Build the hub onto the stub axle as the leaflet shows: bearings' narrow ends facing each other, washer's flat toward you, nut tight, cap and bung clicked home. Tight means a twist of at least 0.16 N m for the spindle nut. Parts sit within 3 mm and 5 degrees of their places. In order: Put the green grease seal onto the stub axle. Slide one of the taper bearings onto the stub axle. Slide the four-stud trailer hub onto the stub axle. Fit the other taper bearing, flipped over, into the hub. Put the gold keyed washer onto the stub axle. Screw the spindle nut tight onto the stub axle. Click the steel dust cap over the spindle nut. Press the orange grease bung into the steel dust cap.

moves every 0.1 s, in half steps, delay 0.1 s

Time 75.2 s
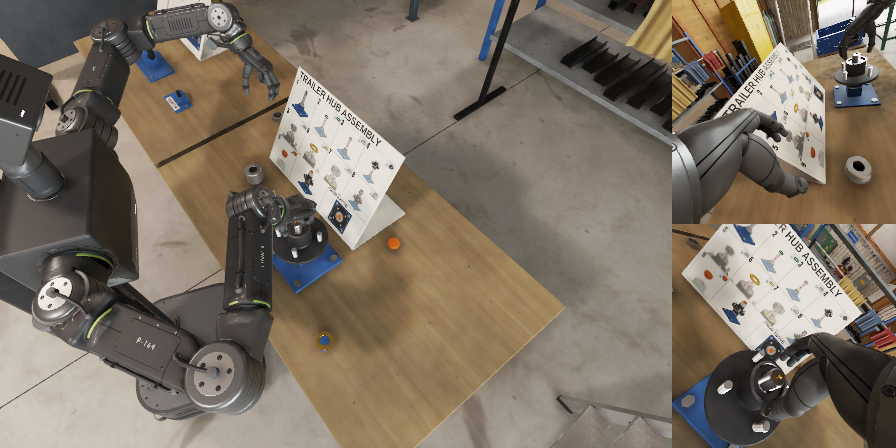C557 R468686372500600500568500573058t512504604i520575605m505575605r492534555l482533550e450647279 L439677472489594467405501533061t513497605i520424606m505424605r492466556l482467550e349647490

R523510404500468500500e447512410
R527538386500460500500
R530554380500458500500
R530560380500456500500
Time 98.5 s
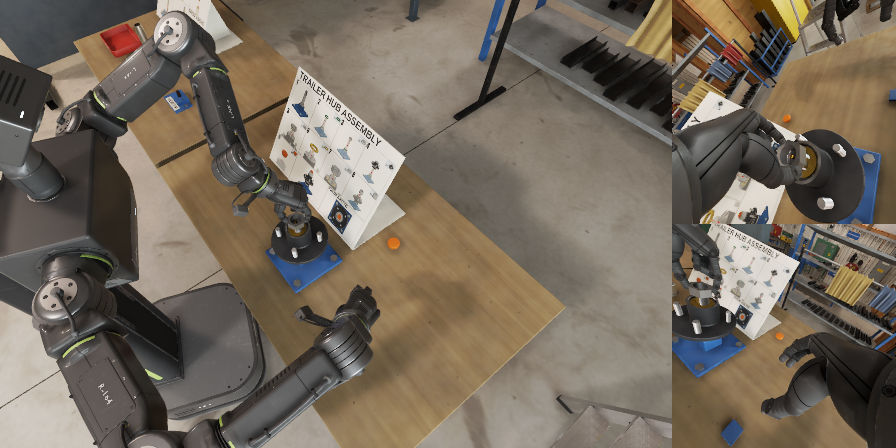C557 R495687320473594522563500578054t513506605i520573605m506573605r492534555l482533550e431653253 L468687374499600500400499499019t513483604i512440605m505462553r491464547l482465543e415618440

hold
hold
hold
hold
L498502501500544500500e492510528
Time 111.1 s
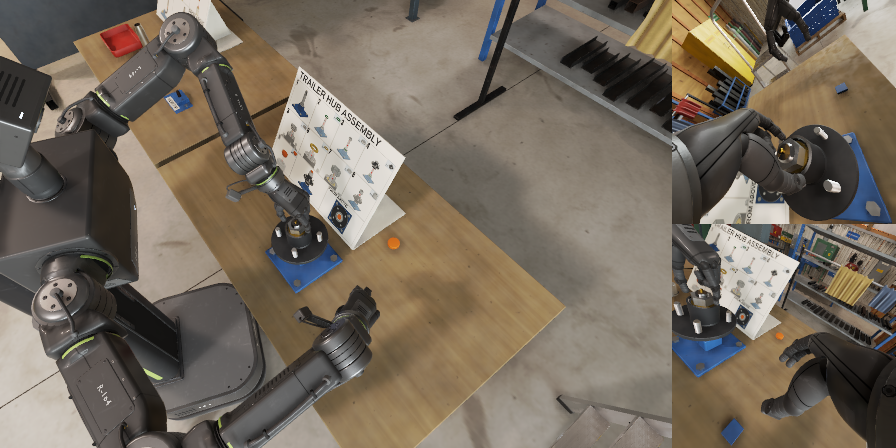C557 R495687320473594522563500578054t513506605i520573605m506573605r492534555l482533550e431653253 L467690374500600500413500549034t512492604i514429606m506463562r492466556l482467550e413624449

hold
hold
L498498501500524500500
L498498501500544500500
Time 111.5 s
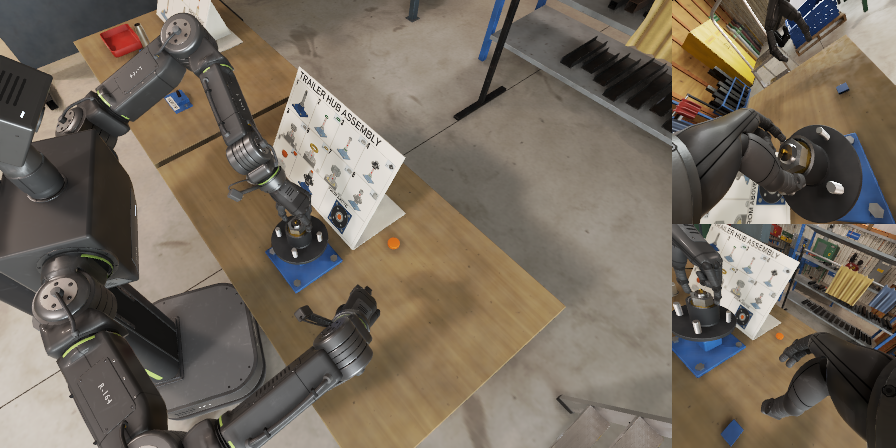C557 R495687320473594522563500578054t513506605i520573605m506573605r492534555l482533550e431653253 L468690374500600500413500549034t512492604i513429606m506463562r492466556l482467550e413624450

L499498503499542498500
hold
hold
L496500499500502500500
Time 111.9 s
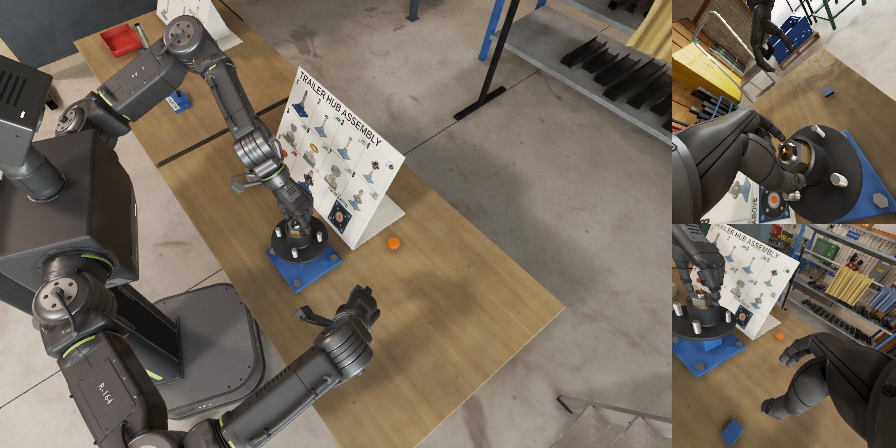C557 R495687321473594522563500578054t513506605i520573605m506573605r492534555l482533550e431653253 L468690374500600500424500565034t512492604i513429606m506463562r492466556l482467550e413627452

hold
L498500501
hold
hold
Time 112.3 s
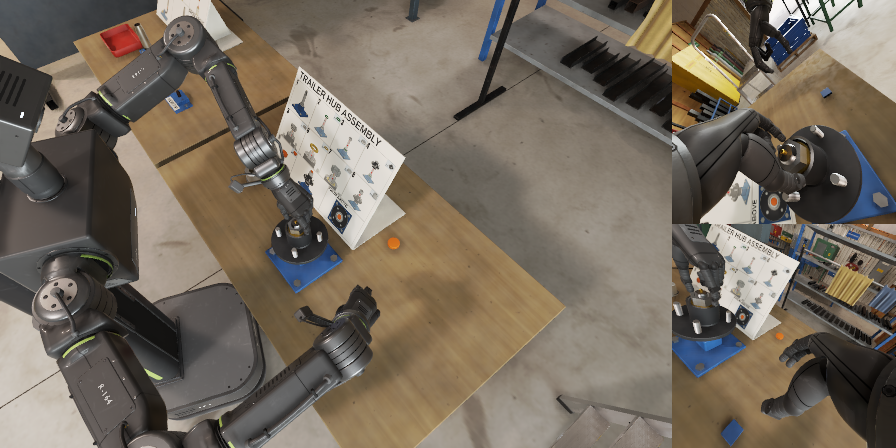C557 R495687320473594522563500578054t513506605i520573605m506573605r492534555l482533550e431653253 L468690374500600500425500566034t512492604i513429606m506463562r492466556l482467550e413627452

Lt500495500i500504500
L496498501
Li500504500
Lt500496500i500505500
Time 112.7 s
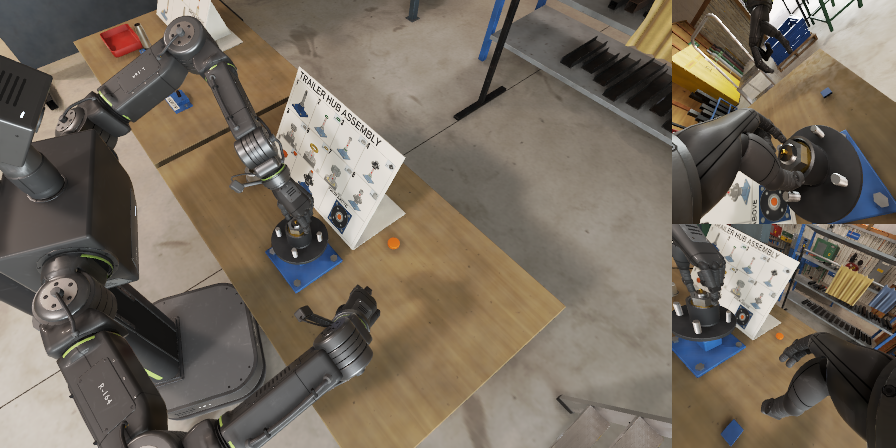C557 R495687320473594522563500578054t513506605i520573605m506573605r492534555l482533550e431653253 L468690374500600500425500566028t512488604i513433606m506463562r492466556l482467550e413627452

Lt500496500i500505500
Lt500496500i500505500
Lt500496500i500506500
Lt500496500i500506500
Lt500499500i500503500
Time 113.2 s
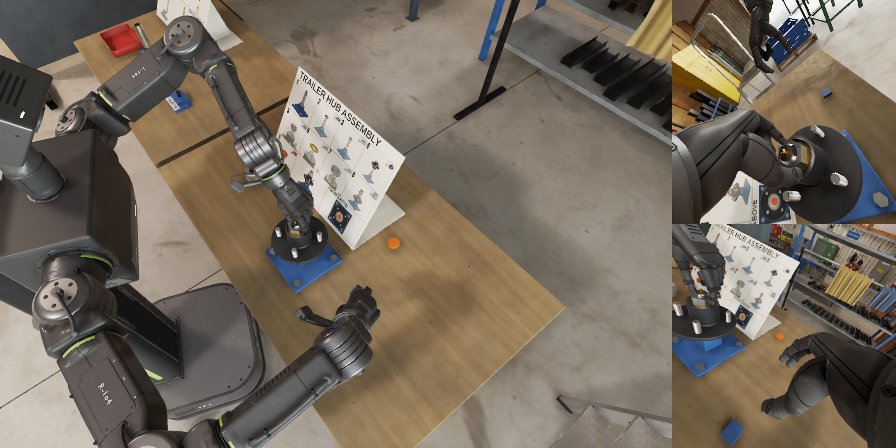C557 R495687320473594522563500578054t513506605i520573605m506573605r492534555l482533550e431653253 L468690374500600500425500566020t512484605i512439606m506463562r492466555l482467550e413627452

Lt501488498i502514497m500500499r500500499
Lt503476493i504525491m500500497r500500497l501500498
Lt503468488i505532486
L496500501500518500500m500500497
L496500501500548500500t503468488i504532486m500500497r500500498l500500498
L496500501500578500500r500500498
L496498501500596500500m500500497r500500498l500500498
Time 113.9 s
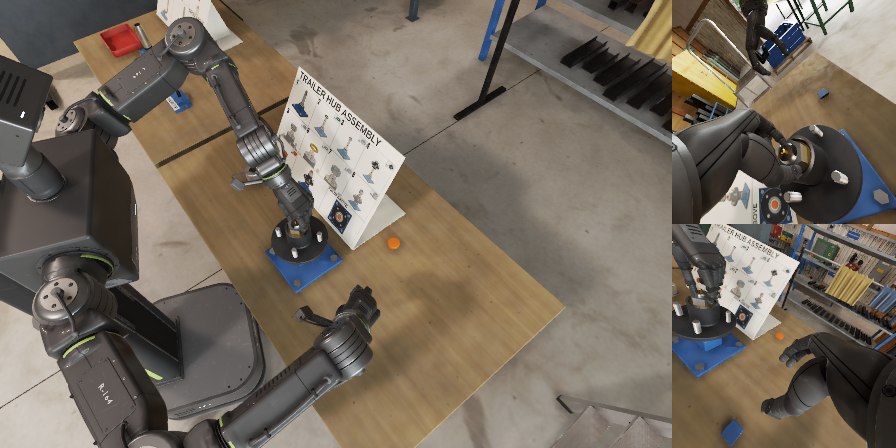C557 R495687320473594522563500578054t513506605i520573605m506573605r492534555l482533550e431653253 L468690374500600501435499576018t515482604i513440605m506463557r492466552l482467547e414632454

L496500501500602500500
L494500500498604501500t497469488m500500498r500500498l501499498e533576472
L492500501498592501500t494470488i506533486m500500498r500500498
L492498501498572501500
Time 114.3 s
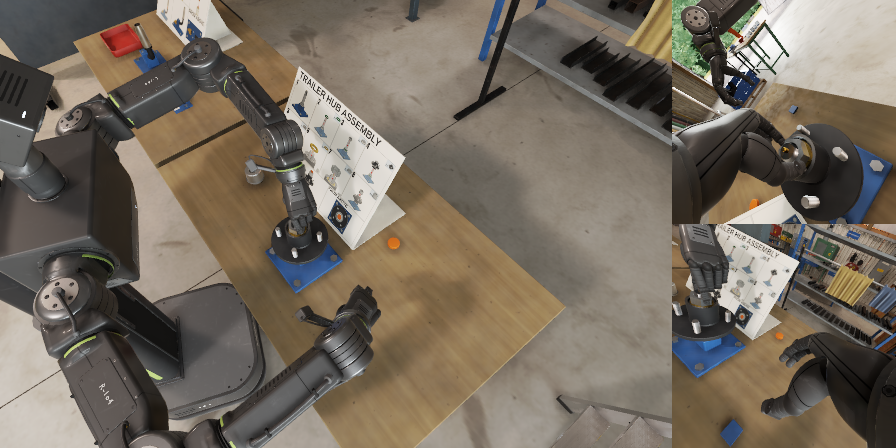C557 R496687320473594522563500578054t513506605i520573605m506573605r492534555l482533550e431653253 L469690374500600501478499598017t520481604i512439605m506463555r492467550l482467545e417642453

L496498501500498500500t490470489m500499498r500499498l500500499
Lt487471489
hold
Lt487470488i506534485r500499499l500499499
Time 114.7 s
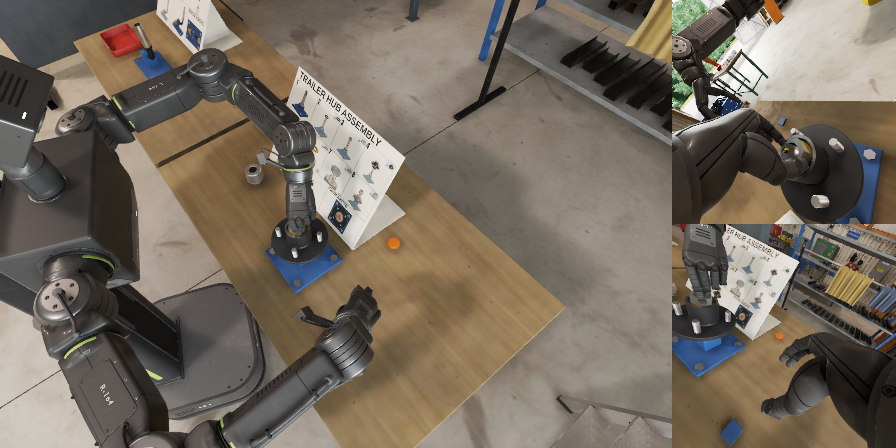C557 R495687320473594522563500578054t513506605i520573605m506573605r492534555l482533550e431653253 L468690374501600500491500600018t521480604i512439605m506462553r492466548l482466544e418645452

hold
L497498503t492472490i505532487
Lt496488497i503515496
L497500503t500501500i499500500r500501500l500501501
Li499499500
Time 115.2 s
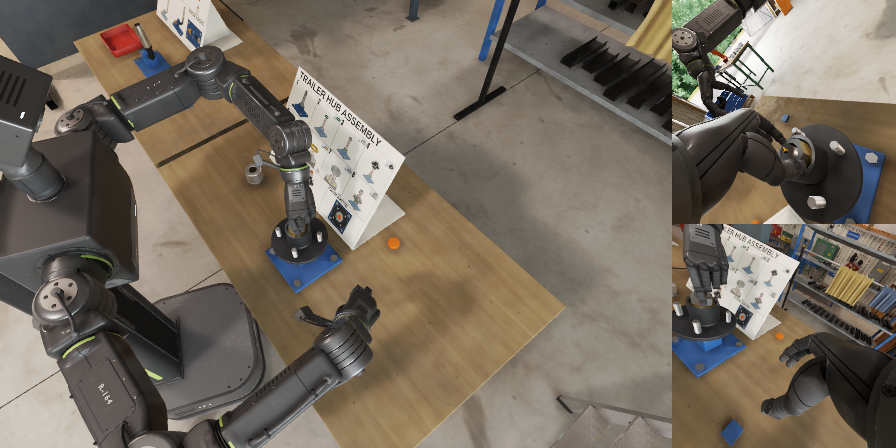C557 R495687320473594522563500578054t513506605i520573605m506573605r492534555l482533550e431653253 L468690374500600501490499599019t522481604i512438605m506462553r492465547l482465543e418645452

Lt499502500i500499500
Lt499502500i500499500
Lt499504500i500498500
Lt496509500i501492499m500501504r500500503l500500502
Lt494508500m500502506r500501503l500501503
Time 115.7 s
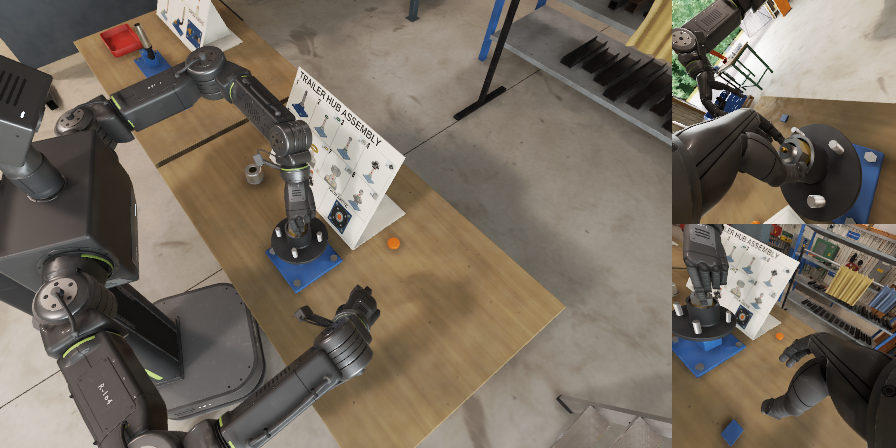C557 R495687320473594522563500578054t513506605i520573605m506573605r492534555l482533550e431653253 L468690374500600501490499600023t521484604i511435606m506462553r492466548l482466544e418645452

L496482501t493505500i501497500m500501507r500500506
L496460501m500500505l501502503
L487448519500498500500i500503500m500500504e486474515
L472454543500496500500i500502500r500500502e472474537
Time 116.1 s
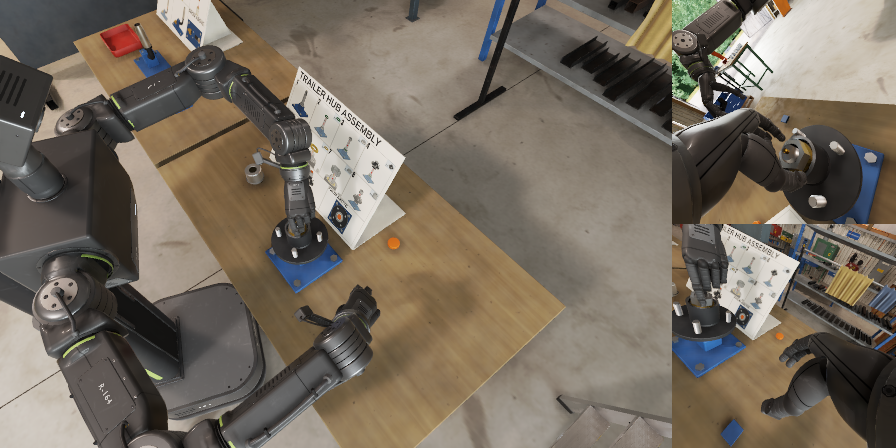C557 R495687320473594522563500578054t513506605i520573605m506573605r492534555l482533550e431653253 L468687374500600501491499600032t514491604i512429605m506463560r492466553l482468547e417643452

L455478574500494500500l500500501e451486567
L445502594500494500500t499499500e437502582
L439522607500494500500e423512591
L435532610500494500500l500499501
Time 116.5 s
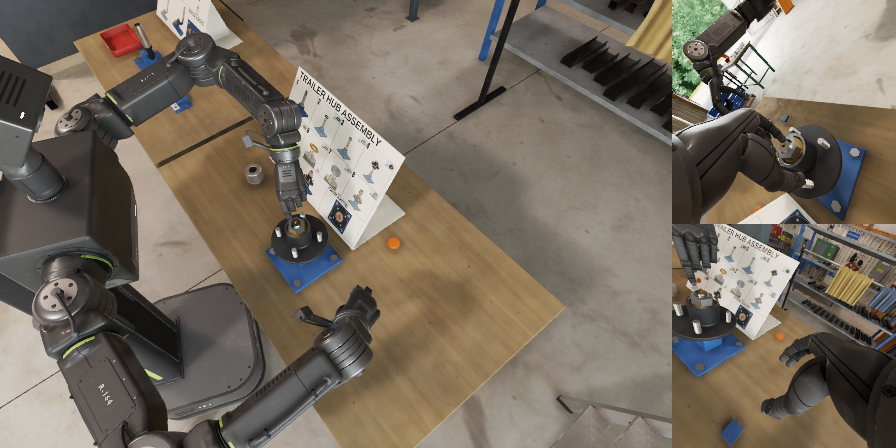C557 R495687320473594522563500578054t513506605i520573605m506573605r492534555l482533550e431653253 L461684386501600501487499599031t513491604i512431605m506464562r492466555l482468549e408641465

L433538611501492502500
L433540611501492502500
L433542611499492503500l500500501
L433542611499494503500e398528561
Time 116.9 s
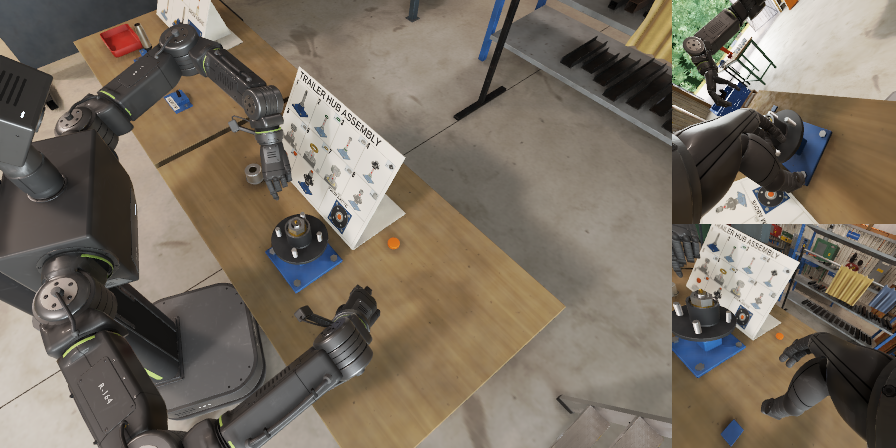C557 R495687320473594522563500578054t513506605i520573605m506573605r492534555l482533550e431653253 L451690404501600501483500599030t513490604i512431605m506464562r492466555l482467550e392646478

L433542611501494502500e394526554
L433542611501494502500e394518544
L435542608501492502500
L435542608501492502500
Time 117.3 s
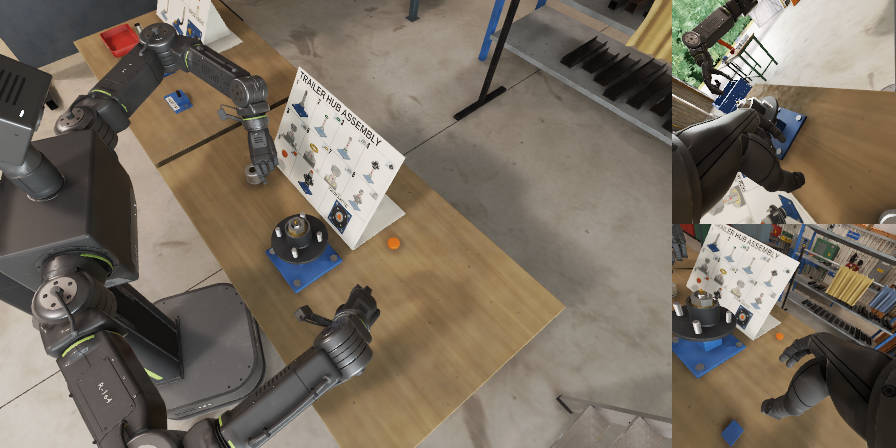C557 R495687321473594522563500578054t513506605i520573605m506573605r492534555l482533550e431653253 L442696420501600500480500598030t513490604i512431605m506464562r492466555l482467550e378649485

L439544602501492502500
L443546595501494502500
L456550571
L471554547503496501500
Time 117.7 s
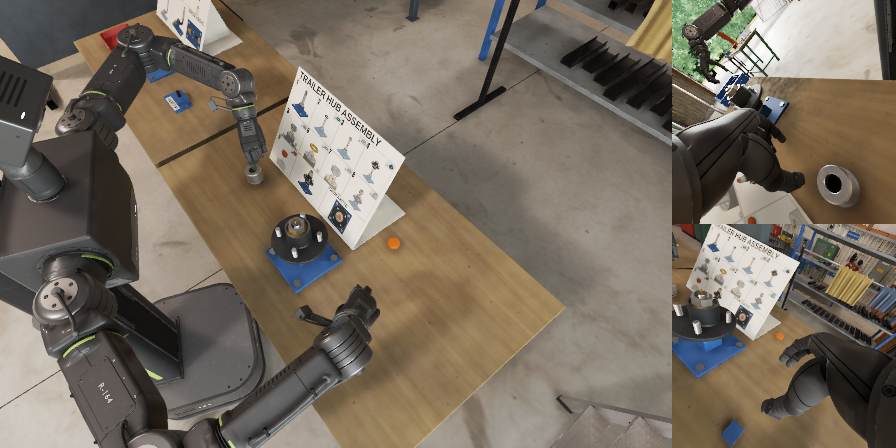C557 R495687321473594522563500578054t513506605i520573605m506573605r492534555l482533550e431654253 L431704439500600500475501597030t513490604i512431605m506464562r492466555l482467550e358654490

L485544524
L493526511
hold
L496502501
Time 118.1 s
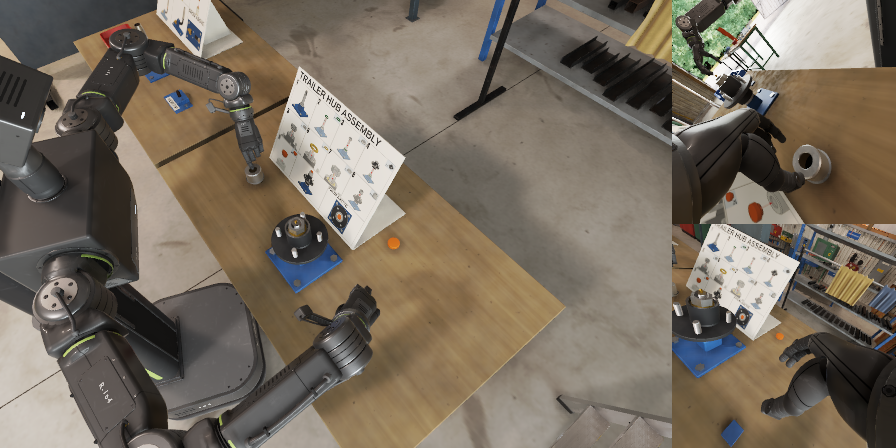C557 R495687321473594522563500578054t513506605i520573605m506573605r492534555l482533550e431654253 L429711443500600500474500596030t513490604i512431605m506464562r492466555l482467550e356655490

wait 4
L499498498
hold
hold
L499500498
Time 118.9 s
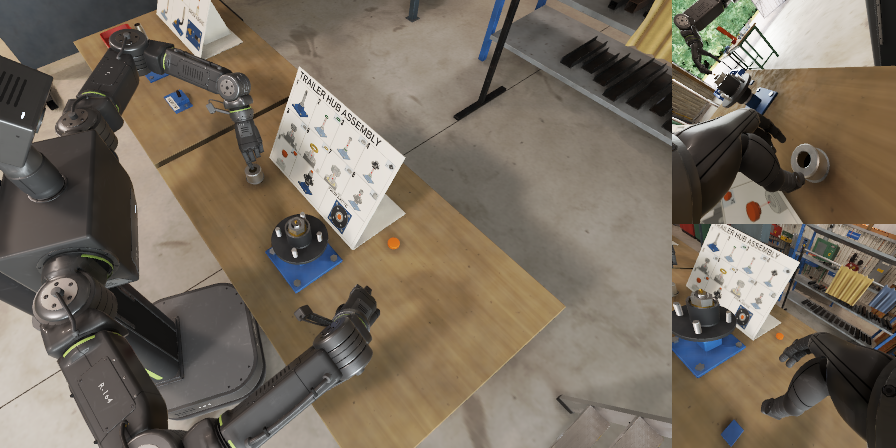C557 R495687321473594522563500578054t513506605i520573605m506573605r492534555l482533550e431654253 L428711443500600501473499596030t513490604i512431605m506464562r492466555l482467550e356655490

hold
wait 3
Lt500503501i501496501m499500506
Lt500510501i504490501m499494522
Lt500516500i504483499m499473538
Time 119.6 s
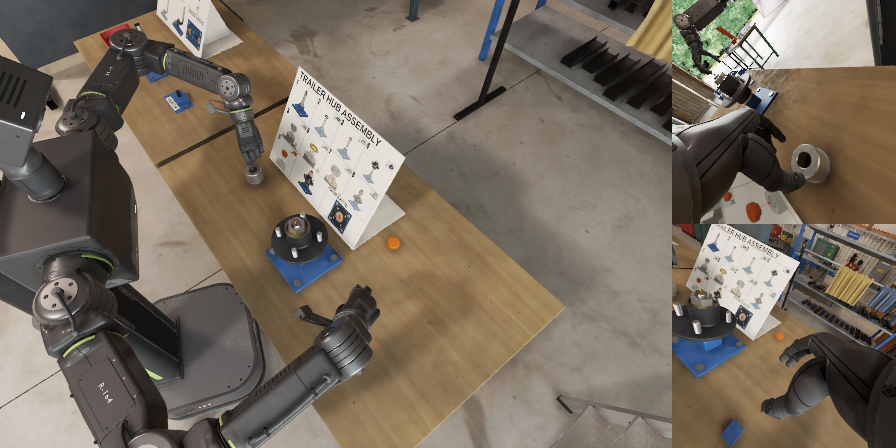C557 R495687321473594522563500578054t513506605i520573605m506573605r492534555l482533550e431654253 L429711443500600501474499596033t513492605i513429606m505464565r492466555l482467550e356655490

Lt500517498i504486498m501453536
Li502491499m503457523
Lm500472507
Li502498500m500485500
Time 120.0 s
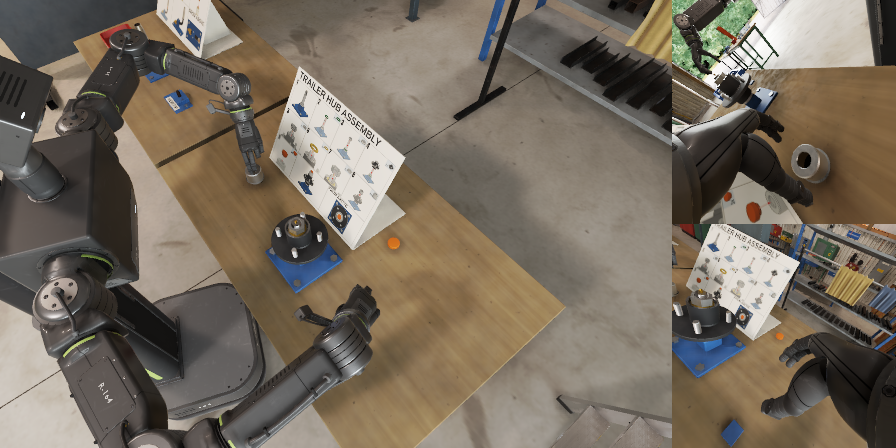C557 R495687321473594522563500578054t513506605i520573605m506573605r492534555l482533550e431654253 L429711443500600501474499596081t513509603i518412604m506421606r492466555l482467550e356655490

Lm499492499
hold
Li501500500
L497506499t500491502i501504501m500503500
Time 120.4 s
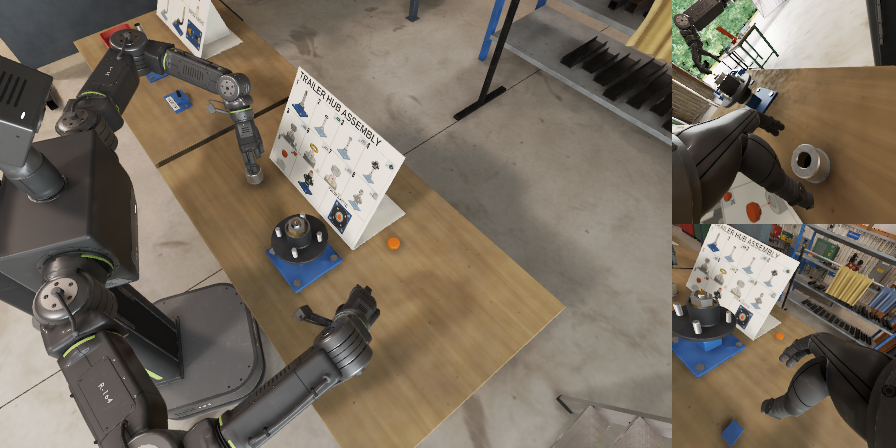C557 R495687321473594522563500578054t513506605i520573605m506573605r492534555l482533550e431654253 L429711443500600501474499596081t513510603i520411604m505410605r492466555l482467550e356655490

L497526497497498499500t500490502i500509501m500509500
L494548496t500491501i500505501m500510500
L495560497m500504500
L495558497i500502499m500503500
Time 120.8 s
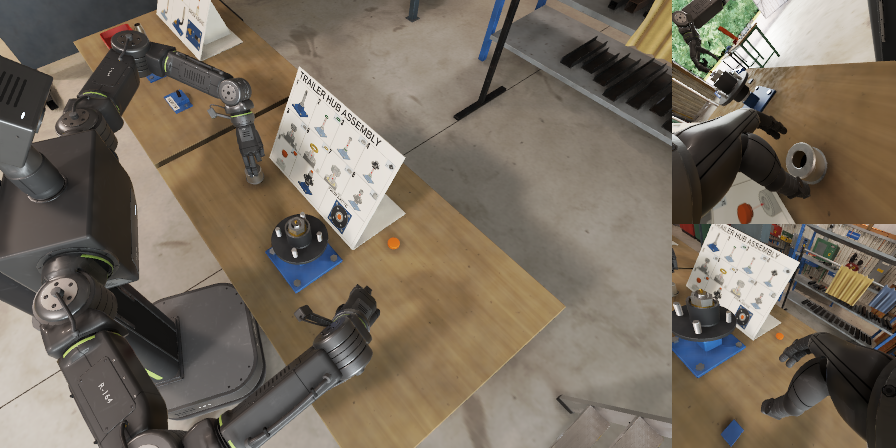C557 R495687321473594522563500578054t513506605i520573605m506573605r492534555l482533550e431654253 L428717442500600500473500596069t513500605i520418606m505419605r492466555l482467550e356657490

L497550499m500502500e515504499
L497538499i500503500e512504498
Li500499500
Li500501500
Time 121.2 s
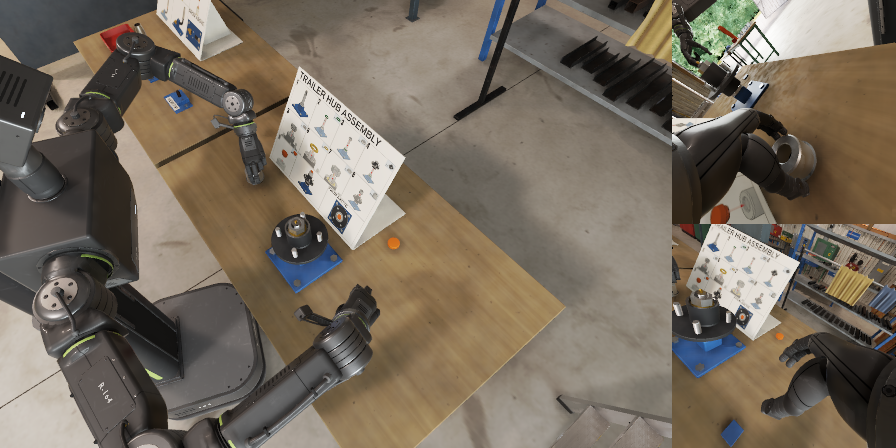C557 R495687321473594522563500578054t513506605i520573605m506573605r492534555l482533550e431653253 L428725442500600500473500596067t513500604i520421605m505421605r492466555l482467550e358658489

hold
L497500499
hold
Lt500498500i500501500m500501500
Lt500494500i500505500m500505500
hold
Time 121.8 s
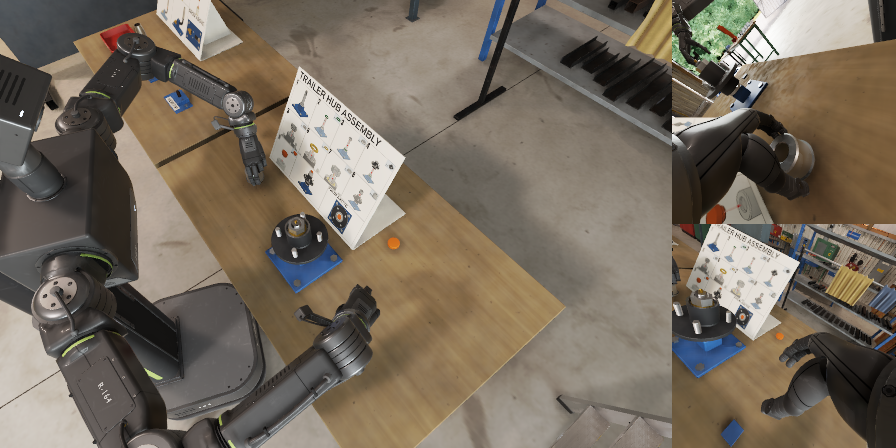C557 R495687321473594522563500578054t513506605i520573605m506573605r492534555l482533550e431653253 L428725442500600500473500596063t513499604i520423605m505423605r492466555l482467550e358658489

Lt500494500i500505500m500505500
Lt500494500i500505500m500505500
Lt500495500i500505500m500505500
Lt500495500i500505500m500505500
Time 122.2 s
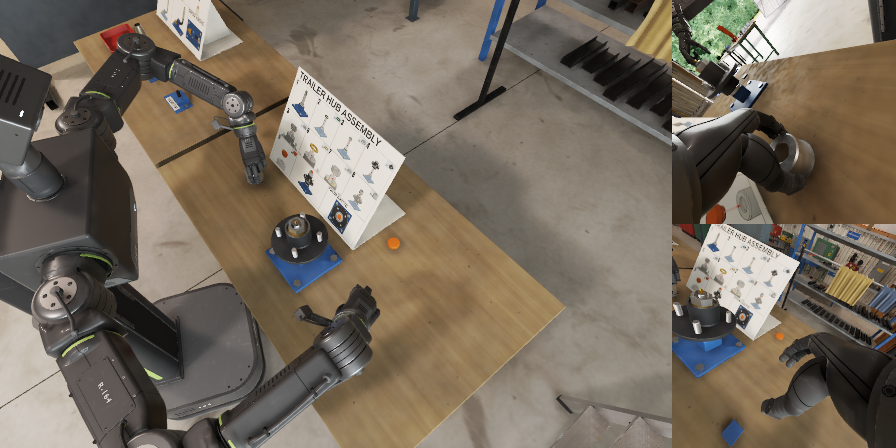C557 R495687321473594522563500578054t513506605i520573605m506573605r492534555l482533550e431653253 L428725442500600500473500596050t513491604i520430605m505429605r492466555l482467550e358658489

Lt500495500i500505500m500505500
Lt500499500i500505500m500505500
Lt500498500i500501500m500501500
Lt501484498i500506499m500507498r499500499l500499499
Lt502471494i499511498m500512496r500500498l501500498
Lt503466490i499515497m500515495
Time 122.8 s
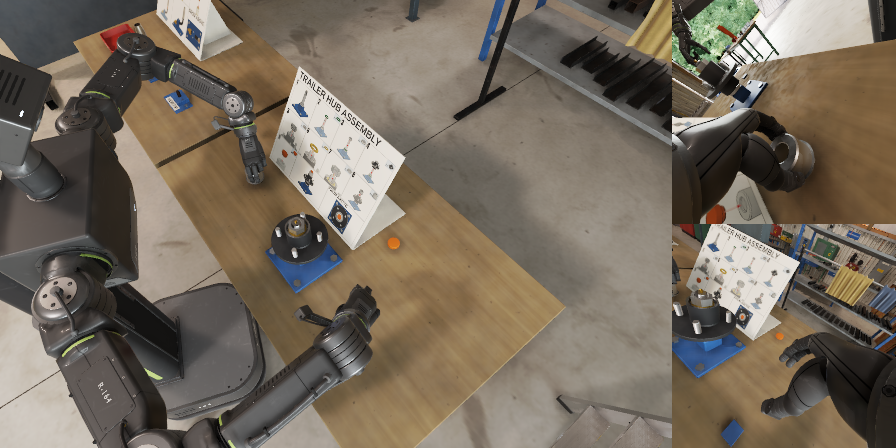C557 R495687321473594522563500578054t513506605i520573605m506573605r492534555l482533550e431653253 L428725442500600500473500596043t513489604i520433605m505433605r492466554l482467549e358658489

L498488501t502468491i499515497r500500498l501500498
L498472501t502467490i498518497m500518495r500500498l501500498
L504452492r500500498
L509438482t503467490r500500498l500500498
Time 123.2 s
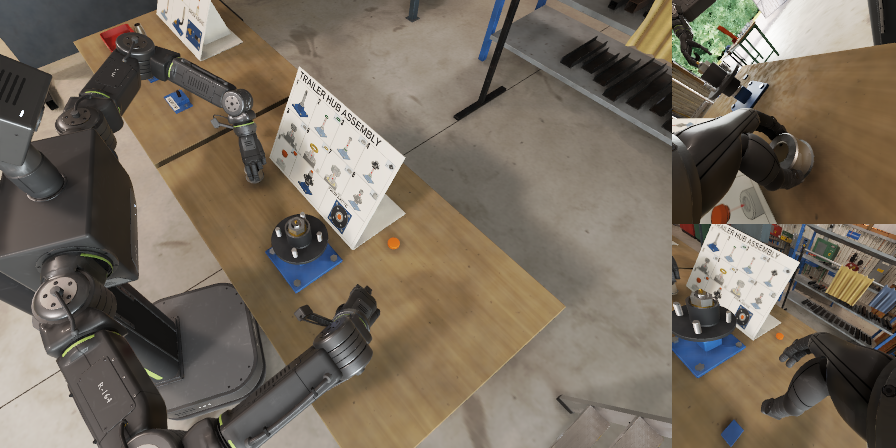C557 R495687321473594522563500578054t513506605i520573605m506573605r492534555l482533550e431653253 L428723442500600500473500596042t513488604i520434605m506433605r492467552l483467547e358658490

L521430461
L533428441r500500498l500500498
L545428420
Re503502501 L551430407e585474484
